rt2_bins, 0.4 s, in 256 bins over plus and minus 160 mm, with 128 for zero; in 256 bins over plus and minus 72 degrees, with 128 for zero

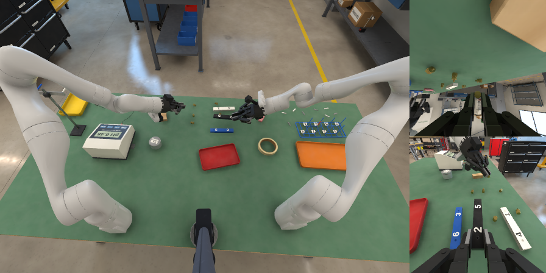R 531 -175 68, 12 82 -56, 99 -14 0, 19. L 607 114 68, 49 -65 -57, 80 60 0, 11. Camera -89 -1 814, 55 -1 -83, -2 -100 0

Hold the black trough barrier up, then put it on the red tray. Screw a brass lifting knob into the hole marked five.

0 128 128 135 128 128 128 255 128 128 135 128 128 128 255
